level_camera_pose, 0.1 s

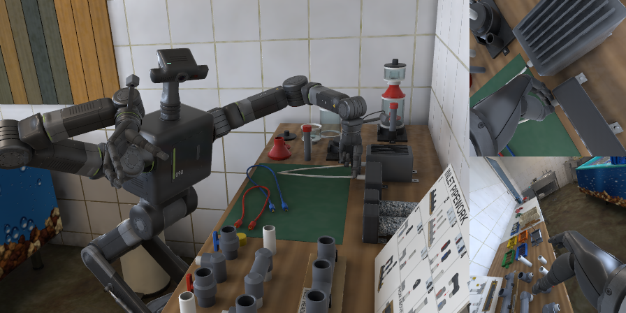R -228 363 950, 65 48 -59, -70 7 -71, 96, tips 15 -12 123, 21 106 124, 4 106 125, -13 107 122, -28 104 102. L 357 624 1428, -13 83 -54, -20 -56 -81, 4, tips 14 -37 125, 23 -58 124, 8 -53 127, -10 -43 56, -22 -41 51. Base. Camera 669, -2 35 94, 100 7 0
R443591488565548441430507429096t500500500i500500500m500500500r500500500l500500500 L589656607487583446480444419004t500500500i500500500m500500500r500500500l500500500 B500500500

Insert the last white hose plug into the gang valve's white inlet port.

R444591487564549441430507429096 L592656606489583445481444420000t502485495i500501499m498509496r500501502l501501502
